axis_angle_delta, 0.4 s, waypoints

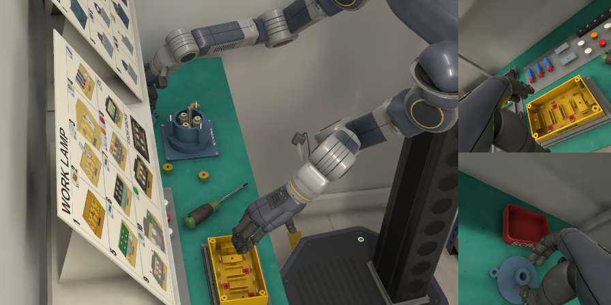R 581 -316 832, -1 0 -100, 90 -44 0, 38, tips 15 20 124, 23 73 125, 6 73 125, -10 40 66, -21 39 60. L 426 247 939, 0 0 -100, -100 0 0, 96, tips 15 12 123, 21 -106 124, 4 -106 125, -13 -107 122, -28 -104 102. Base. Camera 794 1168 2146, -21 -68 -70, -96 27 3

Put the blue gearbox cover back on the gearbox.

right position: -0.1 0.0 -2.8; gripper: 3.8; thumb: 0.0 0.0 0.0; index: 0.0 0.0 0.0; middle: 0.0 0.0 0.0; ring: 0.0 0.0 0.0; little: 0.1 0.0 -0.1
left position: 0.0 0.0 0.0
base: 0.0 0.0 0.0
